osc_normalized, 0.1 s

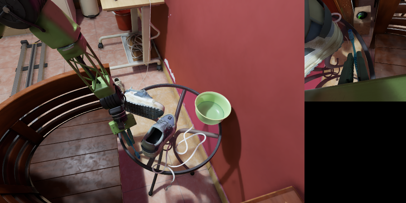R 916 -143 634, 32 -60 -73, -89 -46 0, 10. Base. Camera 984 -539 1470, 4 61 -79, 100 -5 1

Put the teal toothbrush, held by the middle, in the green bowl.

[-0.006, -0.006, 0.035, 0.000, 0.000, 0.000, 0.87, 0.000, 0.000, 0.000]
